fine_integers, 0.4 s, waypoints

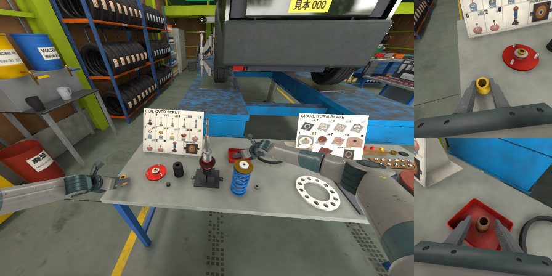R 827 -214 26, 62 29 -73, 42 -91 0, 66. L 628 463 23, 67 -13 -73, -19 -98 0, 37. Base. Head 0 36. Camera 143 1 661, 81 0 -59, 0 -100 0
82719,-21362,2589,-27210,-6069,-10715,6635,62822,46282,2279,28437,-2783,11176,3694,0,0,0,4,6266

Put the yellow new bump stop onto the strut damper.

82549,-21457,3876,-27203,-6060,-10718,6635,62873,46272,3603,28435,-2776,11169,3097,0,-8,1,1,6267
